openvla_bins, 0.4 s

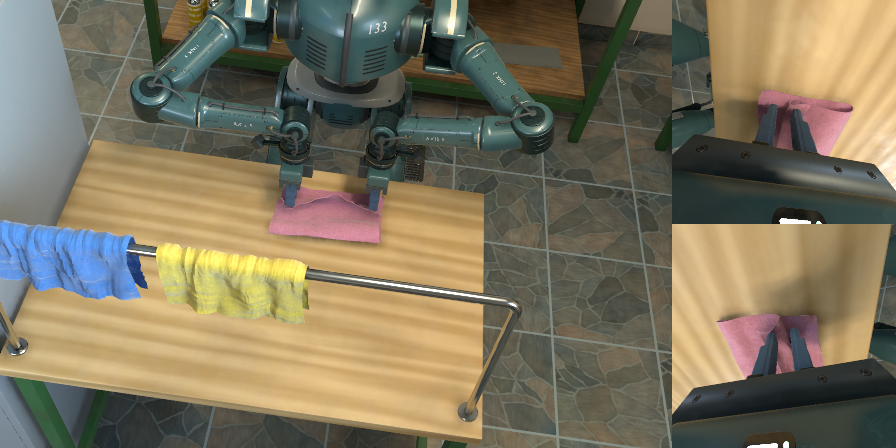R -102 -62 1793, -9 71 70, 10 -69 71, 19. L 87 -53 1801, -8 70 71, -11 70 -71, 20. Base. Camera 2210, 7 -61 -79

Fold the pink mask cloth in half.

128 127 130 132 128 128 45 128 127 129 131 128 128 47 128 128 128
